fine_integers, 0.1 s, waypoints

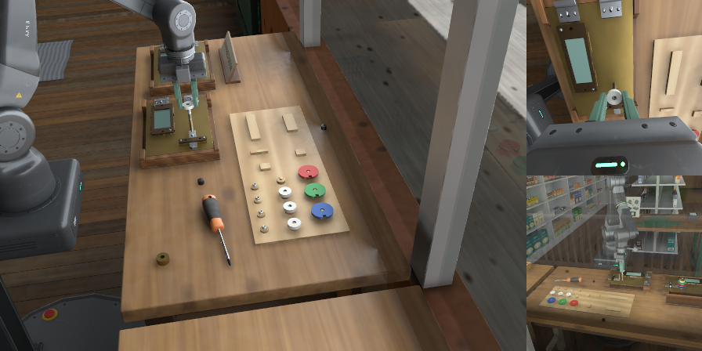R 458 171 106, 0 0 -100, 100 -1 0, 27. Base. Camera 479 -1080 815, 10 79 -61, 99 -16 -4
45789,17074,10562,22314,22086,16,2707,0,0,0

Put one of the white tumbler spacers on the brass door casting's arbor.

45826,17102,9759,22382,22010,27,2264,-2,-19,0
